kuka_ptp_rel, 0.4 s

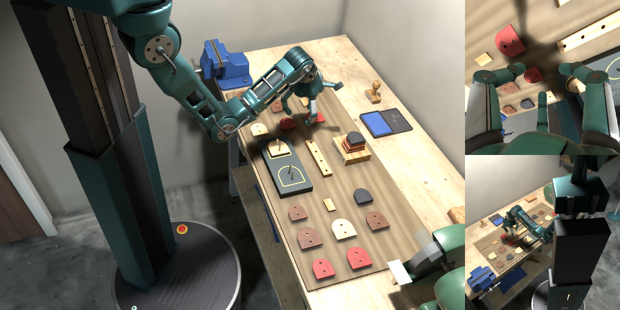R joints -52 19 103 13 -85 162, 335 371 952, -1 -1 -100, -29 -96 1, 65, tips 0 -41 152, 35 20 152, -35 20 152. Torso joints 750. Base. Camera 549 -613 1870, -28 60 -75, 91 41 -1

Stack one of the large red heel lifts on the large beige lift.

PTP_REL {A1 -3.34, A2 9.44, A3 -21.40, A4 -3.04, A5 12.86, A6 3.05}
GRIP(65.2)
